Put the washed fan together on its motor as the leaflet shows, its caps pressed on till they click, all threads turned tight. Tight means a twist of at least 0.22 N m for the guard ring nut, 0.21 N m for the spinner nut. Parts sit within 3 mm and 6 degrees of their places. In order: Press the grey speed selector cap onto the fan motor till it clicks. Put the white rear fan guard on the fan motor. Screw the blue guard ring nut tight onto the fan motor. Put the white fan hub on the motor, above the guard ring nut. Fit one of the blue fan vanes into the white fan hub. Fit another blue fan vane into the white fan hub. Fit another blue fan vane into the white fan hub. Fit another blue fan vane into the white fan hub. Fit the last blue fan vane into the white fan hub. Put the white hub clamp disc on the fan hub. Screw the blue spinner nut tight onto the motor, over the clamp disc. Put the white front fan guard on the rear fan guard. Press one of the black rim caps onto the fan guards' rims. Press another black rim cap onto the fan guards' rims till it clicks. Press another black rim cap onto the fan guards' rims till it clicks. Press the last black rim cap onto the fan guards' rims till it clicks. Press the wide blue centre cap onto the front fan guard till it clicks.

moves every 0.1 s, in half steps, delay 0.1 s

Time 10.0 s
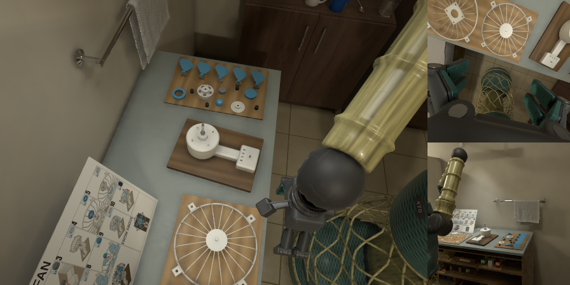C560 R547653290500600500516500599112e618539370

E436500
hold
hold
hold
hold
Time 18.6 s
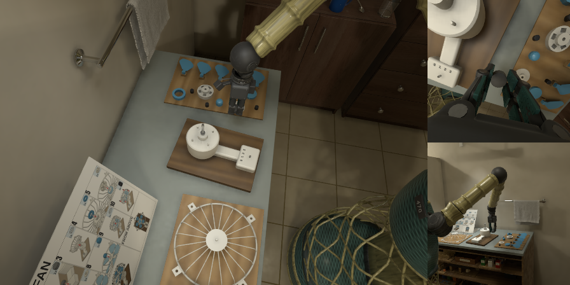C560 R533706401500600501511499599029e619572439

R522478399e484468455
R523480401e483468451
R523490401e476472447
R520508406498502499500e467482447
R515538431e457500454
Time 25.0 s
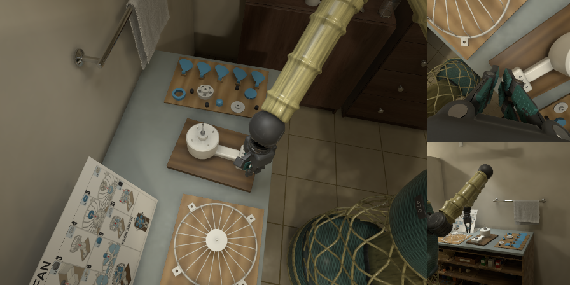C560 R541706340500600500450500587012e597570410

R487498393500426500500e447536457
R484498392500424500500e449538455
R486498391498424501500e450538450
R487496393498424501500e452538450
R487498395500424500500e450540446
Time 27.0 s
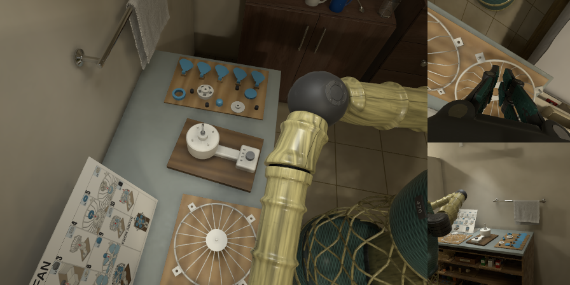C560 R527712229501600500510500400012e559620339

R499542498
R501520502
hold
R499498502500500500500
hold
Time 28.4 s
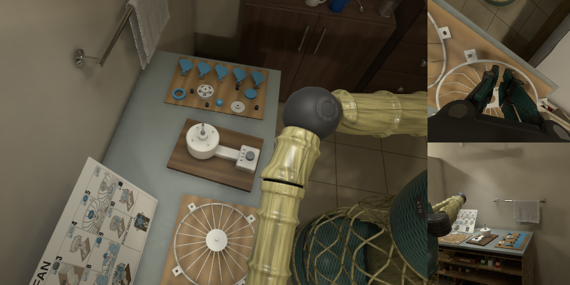C560 R526720229500600500513500401012e559623338

R497532503
R496544501
R498548501e495532497
R504544501
R504532501
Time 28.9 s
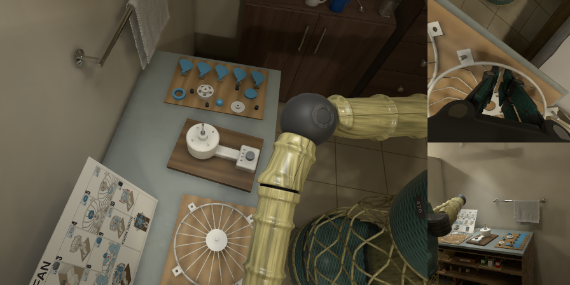C560 R526730229500600500513500401012e558629337

R504516501
hold
hold
R500500500500500500494
R500500500500500500494
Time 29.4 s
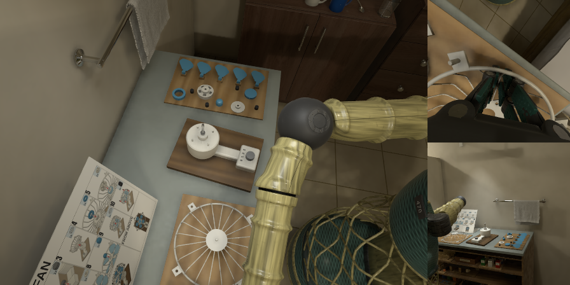C560 R526733229500600500513500401012e558630337

R502500499500500500489
hold
hold
hold
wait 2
R500480500
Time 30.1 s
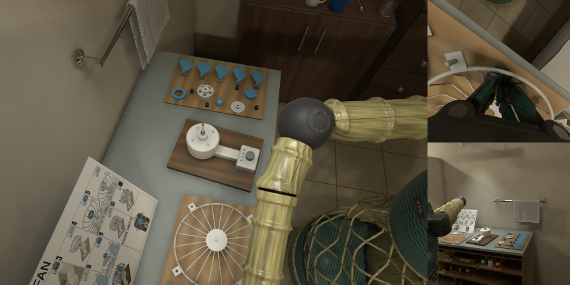C560 R526733229500600500513500401004e558630337

R501458502
R500432513501502502500e504462526
R498418530501506502500
R496422557500510500500
R497436580500514500500
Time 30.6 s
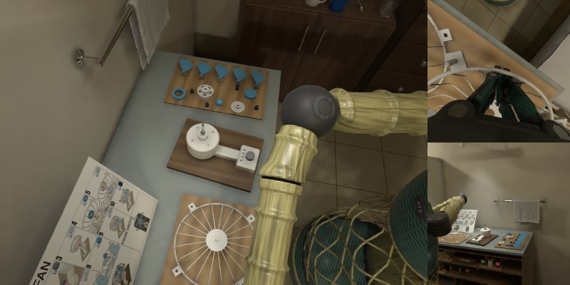C560 R526718234500600500510500400004e559619345

R497452595500518500500e509454591
R497462601500520500500e510464597
R496466604500520500500e514466596
R494466604502520499500e518466595
R496466604502520499500e523466591
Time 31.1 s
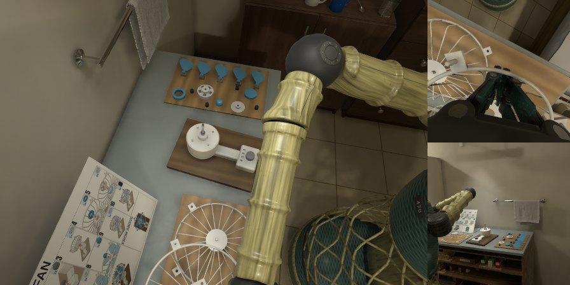C560 R525706260500600500492500400004e562608371

R496468604500520500500e527468590
R496468606500520500500e531468591
R496466606502520499500e533472588
R496466606502520499500e536474585
R496468604502520499500e540476584
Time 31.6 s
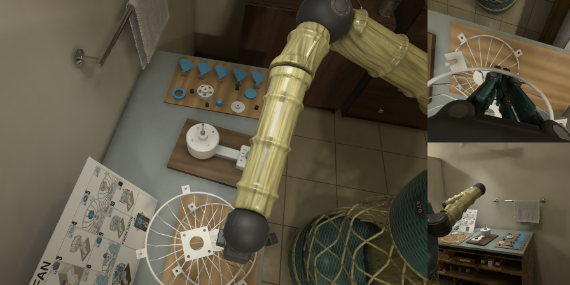C560 R524697288500600500474500404004e571600396

R496468604502520499500e544478583
R496466606500520500500e545480580
R494466606500520500500e549482579
R494466604502520501500e550484575
R495468602502520501500e550486570
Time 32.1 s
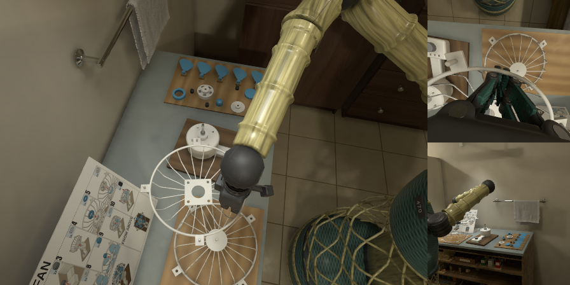C560 R522688317500600499456499410004e583596418

R496468604502520499500e552488568
R496466604502520499500e554492567
R496468604502520499500
R496472604501520502500
R496484599501520502500e550502556
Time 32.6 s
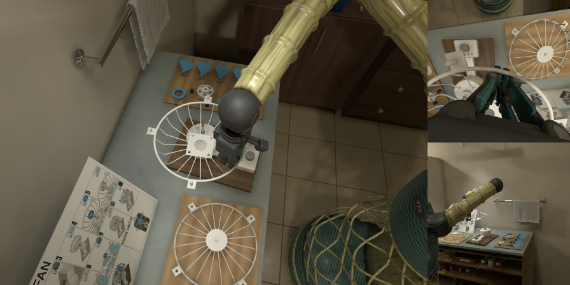C560 R521680345501600499439500420004e599593436

R498520582502516499500e532518545
R498562561502512499500e511530530
R497586530e494536514
R498584509502502501500e485534505
R501568498
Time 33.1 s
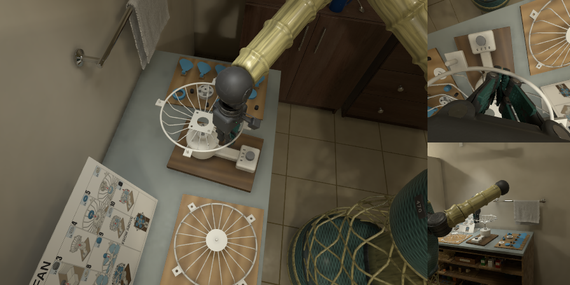C560 R520692362501600499431500428004e601602444

R501546496
R499522498
R500506500
hold
hold
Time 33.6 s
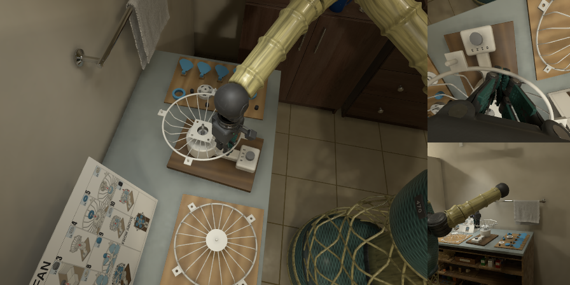C560 R520701362500600500431500428004e599604444

hold
hold
hold
R501496498
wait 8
R499500498
R499506498501500502500
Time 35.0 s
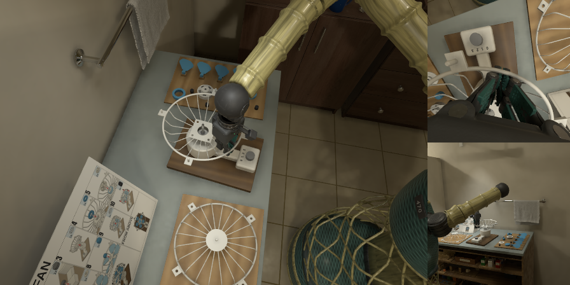C560 R520701361501600500431500428004e599604443

R499510498
R500510500
R500510500
R499510498
R499510498
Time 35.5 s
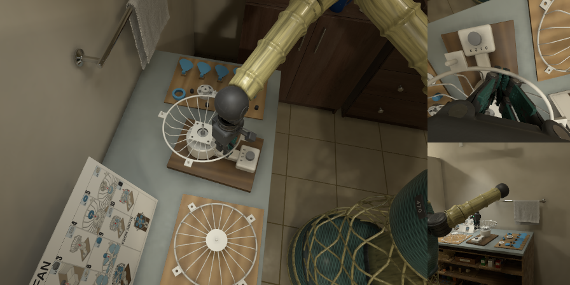C560 R520704361500600500431500428004e599605443

R501510502
R501508502
R500506500
R500506500e499508502
R502508499
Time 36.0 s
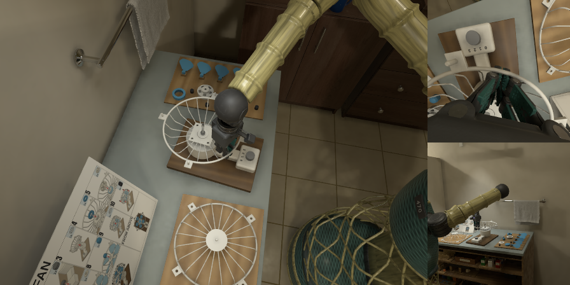C560 R520707361500600500431500428004e598606443

R502510499
R499510498
R499510498
R500510500
R500510500
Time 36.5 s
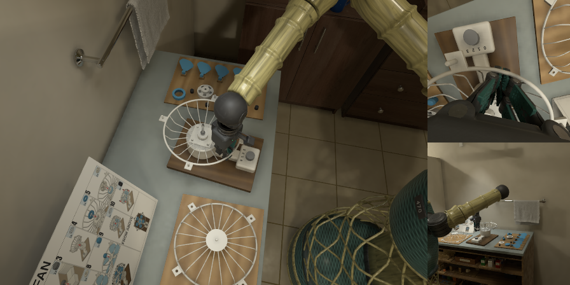C560 R520710361500600500431500428004e597607443

R500498500
hold
hold
hold
hold
hold
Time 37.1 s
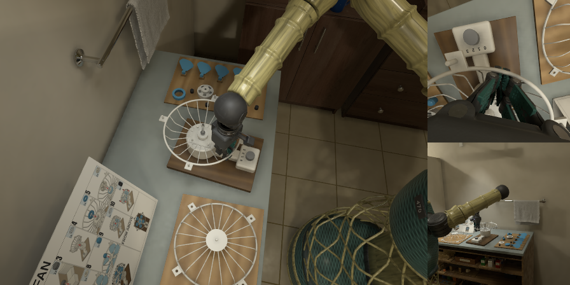C560 R520710361500600500431500428004e597607443

hold
R500498500497500497500
R500500500491500490510
R500502500491500492506
hold
hold
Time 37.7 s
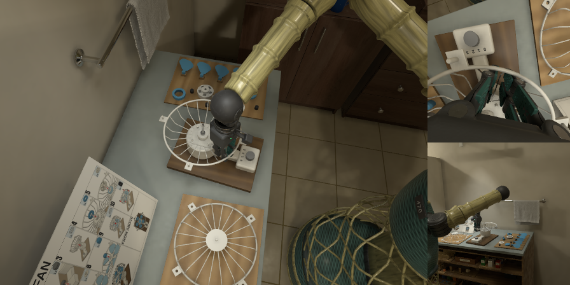C560 R520710362505600495431500428012e597609444

R499494498
R498478501
R499458502
R498432501e516476504
R498414501e520470504
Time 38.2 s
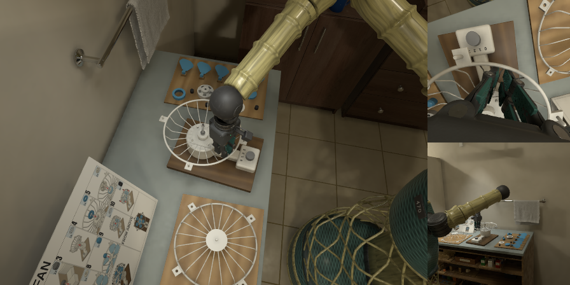C560 R520704362504600495431499428012e600606445

R497402505e521462500
R492402515500498500540e523464501
R476424545500494500540e521480508
R462458574502492499540e515502516
R452492590502490499530e510518518
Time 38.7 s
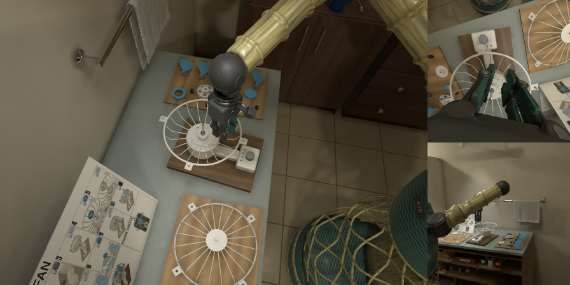C560 R516680369504600495433499426049e606600447

R449514595502488501500e505526517
R450522592503488503500e503528516
R450522592503490503500e500526513
R451526594503490503500e497528511
R449526595503488503500e494528508
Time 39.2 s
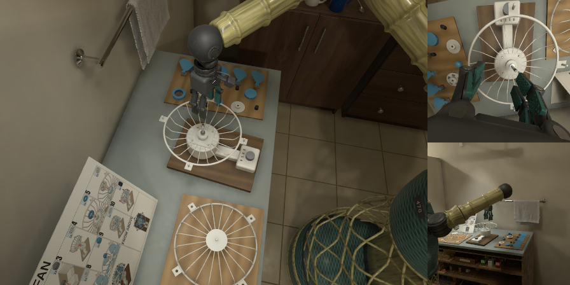C560 R502684394503600497441500420065e606607451

R449526595503488503500e489528503
R450526592503490503500e488528502
R450526592503490503500e485528498
R450526592503488503500e482528495
R450534590503488503500e477534492
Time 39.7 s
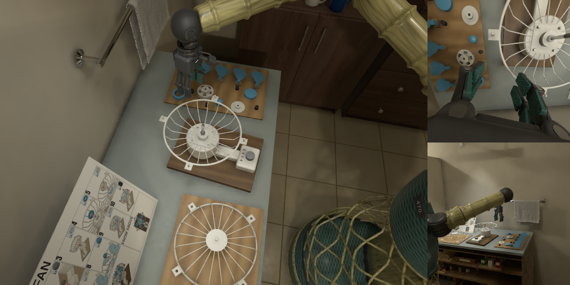C560 R488691420502600498450500414065e602615451

R453546585503490503500e476538490
R459564573503492503500e476544490
R468580560503494503500e474550491
R479588540502496501500e479550492
R487588521502496501500e486544494
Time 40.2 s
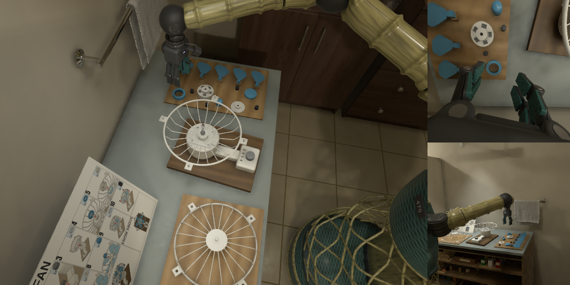C560 R478707440501600499457500410065e595627448

R493570506e489536497
R500548500
R501524498
hold
hold
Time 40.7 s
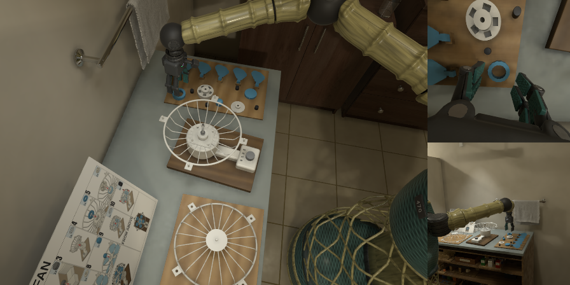C560 R477721442500600500458500409065e593633448

hold
hold
R500512500
R499526498500502500500
R499536498
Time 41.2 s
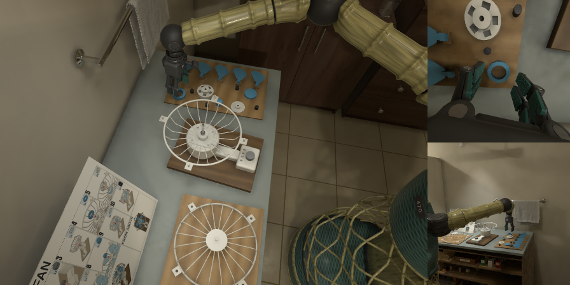C560 R477724442500600500457500410065e593634448

R501536498
R502530499
R499522498
R499512498
hold
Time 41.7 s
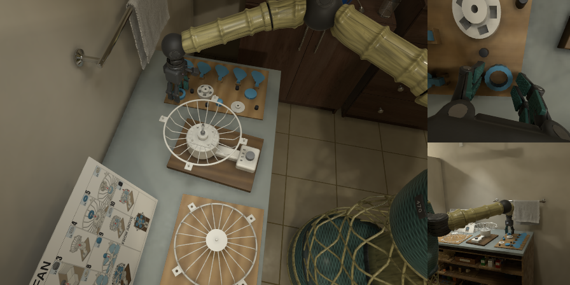C560 R477731442500600500457500410065e592638447

hold
R502498499500500500460
R501500498500500500460
R499500498500500500460
R500500500500500500490
R500498500500500500490
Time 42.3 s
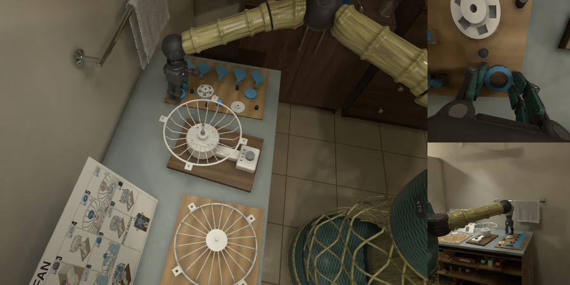C560 R477731442500600500457500410054e592638447

R500498500500500500490
hold
R501500498
hold
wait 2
R499478498
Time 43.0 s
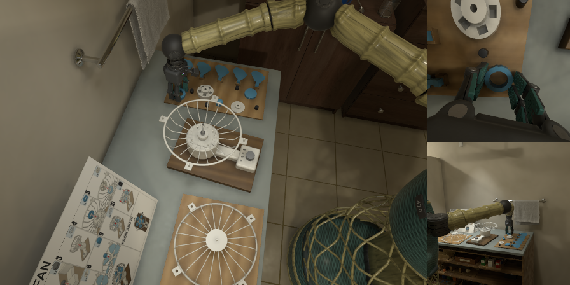C560 R477731442500600500457500410054e592637447

R501456498
R504428493500498500500e511470507
R507410483500494500500e518464511
R510402472500490500500
R515402460500484500500
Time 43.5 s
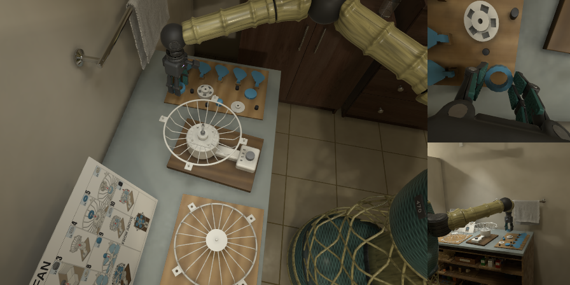C560 R478715440499600500460500408054e596628449

R523408443499478498500
R529416431499474498500e521456506
R533430421499470498500e521464506
R535444414499468498500e518466503
R537452407499466498500e513470500
